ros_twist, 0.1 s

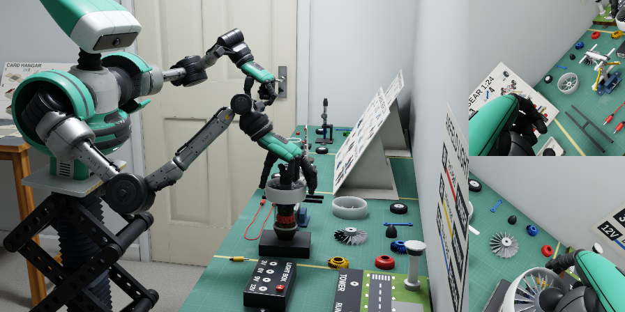R 625 -171 164, 0 -1 -100, 100 -2 0, 96, tips 15 -11 123, 24 104 125, 6 105 126, -10 40 66, -21 40 59. L 482 216 268, 1 -1 -100, -97 26 -1, 10, tips 17 -29 106, 18 -65 108, 6 -43 74, -10 -40 66, -22 -39 60. Base. Camera 818 -1402 617, -24 93 -29, 97 24 -2

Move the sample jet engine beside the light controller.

right_twist: {linear: {x: 0.000, y: 0.000, z: 0.000}, angular: {x: 0.00, y: 0.00, z: 0.00}}
right_gripper: {position: 0.083}
right_thumb: {thumb_x: 0.000, thumb_y: 0.000, thumb_z: 0.000}
right_index: {index_x: 0.000, index_y: 0.000, index_z: 0.000}
right_middle: {middle_x: 0.000, middle_y: 0.000, middle_z: 0.000}
right_ring: {ring_x: 0.000, ring_y: 0.000, ring_z: 0.000}
right_little: {little_x: 0.000, little_y: 0.000, little_z: 0.000}
left_twist: {linear: {x: 0.000, y: 0.000, z: 0.000}, angular: {x: 0.00, y: 0.00, z: 0.00}}
left_gripper: {position: 0.010}
left_thumb: {thumb_x: 0.000, thumb_y: 0.000, thumb_z: 0.000}
left_index: {index_x: 0.000, index_y: 0.000, index_z: 0.000}
left_middle: {middle_x: 0.000, middle_y: 0.000, middle_z: 0.000}
left_ring: {ring_x: 0.000, ring_y: 0.000, ring_z: 0.000}
left_little: {little_x: 0.000, little_y: 0.000, little_z: 0.000}
cmd_vel: {linear: {x: 0.000, y: 0.000}, angular: {z: 0.00}}
